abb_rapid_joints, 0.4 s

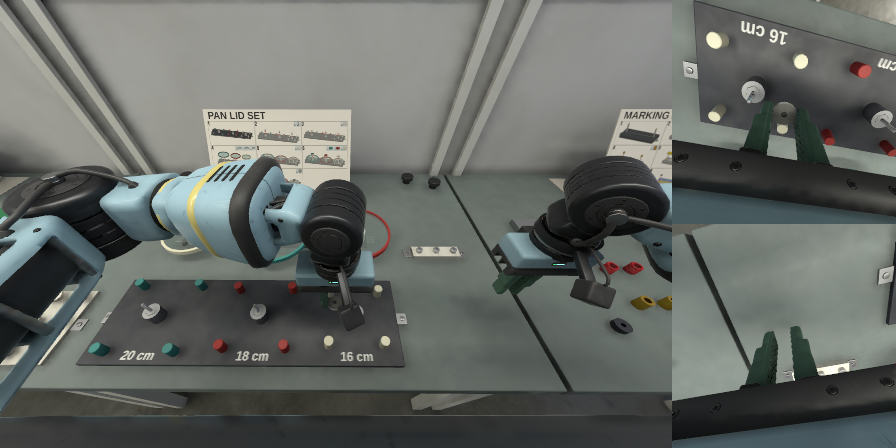R joints 114 71 -87 129 -88 93 -121, 380 -311 126, 0 0 -100, 1 100 0, 16. L joints 111 15 -88 114 88 -92 99, 364 1 103, -1 1 -100, 1 100 1, 25. Torso joints 433. Base. Head 0 46. Camera 180 0 495, 70 0 -72, 0 -100 0
T_ROB_R: MoveAbsJ [113.8,70.7,-86.9,129.1,-87.9,92.5,-121.1], vmax, fine, tool0;
T_ROB_R: g_MoveTo 16.4;
T_ROB_L: MoveAbsJ [110.6,14.8,-88.2,114.0,88.2,-92.5,98.7], vmax, fine, tool0;
T_ROB_L: g_MoveTo 24.9;
Set_torso [433.1];
Set_base [0.0,0.0,0.0];
Set_head [-0.1,45.9];

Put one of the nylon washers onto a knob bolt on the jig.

T_ROB_L: MoveAbsJ [109.4,7.7,-89.3,106.8,86.2,-91.4,98.5], vmax, fine, tool0;
T_ROB_L: g_MoveTo 0.2;
Set_base [0.0,0.1,0.0];
